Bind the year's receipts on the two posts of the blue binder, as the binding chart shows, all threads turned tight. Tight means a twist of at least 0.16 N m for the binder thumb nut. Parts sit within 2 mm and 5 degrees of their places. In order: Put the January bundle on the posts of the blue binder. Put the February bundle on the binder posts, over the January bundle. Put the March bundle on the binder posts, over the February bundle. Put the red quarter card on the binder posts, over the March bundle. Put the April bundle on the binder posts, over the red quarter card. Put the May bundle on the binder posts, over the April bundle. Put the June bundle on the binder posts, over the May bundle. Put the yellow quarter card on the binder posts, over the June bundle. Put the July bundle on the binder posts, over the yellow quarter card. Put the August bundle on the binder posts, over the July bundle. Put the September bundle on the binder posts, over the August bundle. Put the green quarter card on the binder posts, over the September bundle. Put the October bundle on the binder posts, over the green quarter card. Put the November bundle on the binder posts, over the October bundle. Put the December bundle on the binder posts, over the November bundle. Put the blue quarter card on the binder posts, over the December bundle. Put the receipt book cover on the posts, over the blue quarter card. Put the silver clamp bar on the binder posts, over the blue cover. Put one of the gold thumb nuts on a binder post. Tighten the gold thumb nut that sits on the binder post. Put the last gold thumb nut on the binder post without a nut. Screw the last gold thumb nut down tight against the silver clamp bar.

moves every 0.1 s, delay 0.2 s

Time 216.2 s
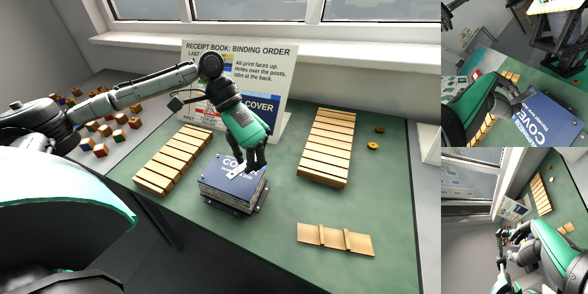C544 R578525275410474534513560579019t515530624i524564625m506564625r490540566l478539559e607532155 L504590325502600497437503578014t515470624i523441625m506440625r490457556l478459551e412546315 E538536

L472511519501484500500
L488518509501493500500
L497515503
L499507501
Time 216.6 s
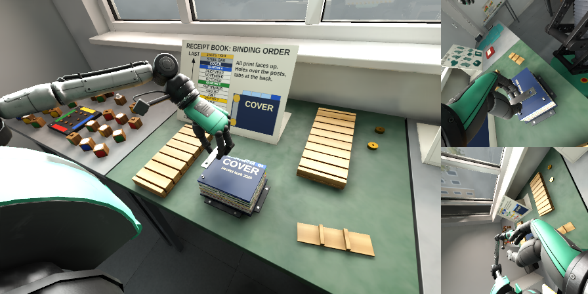C544 R578525275410474534513560579019t515530624i524564625m506564625r490540566l478539559e607532155 L486591338503600498413503550014t515470624i523441625m506440625r490457556l478459551e400533305 E538536

L500502500500500500500
hold
hold
hold
